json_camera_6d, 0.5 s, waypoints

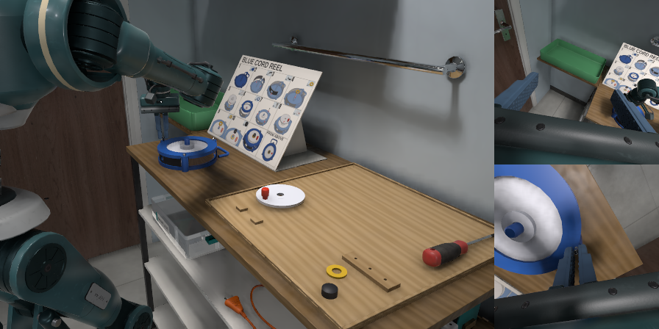R -256 -93 1271, 1 92 39, -99 6 -12, 8. L -593 -429 1172, 58 8 81, 78 25 -58, 110. Base. Camera 459, 0 -93 -38
{"right": {"position": [-0.256, -0.093, 1.271], "rotation": [0.133, 0.390, -0.911, -0.991, 0.057, -0.120], "gripper": 0.008}, "left": {"position": [-0.593, -0.429, 1.172], "rotation": [0.244, -0.966, -0.084, 0.778, 0.247, -0.577], "gripper": 0.110}, "base": [0.000, 0.000, 0.000]}

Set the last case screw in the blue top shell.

{"right": {"position": [-0.256, -0.084, 1.275], "rotation": [0.133, 0.390, -0.911, -0.991, 0.057, -0.120], "gripper": 0.000}, "left": {"position": [-0.593, -0.429, 1.172], "rotation": [0.244, -0.966, -0.084, 0.778, 0.247, -0.577], "gripper": 0.110}, "base": [0.000, 0.000, 0.000]}
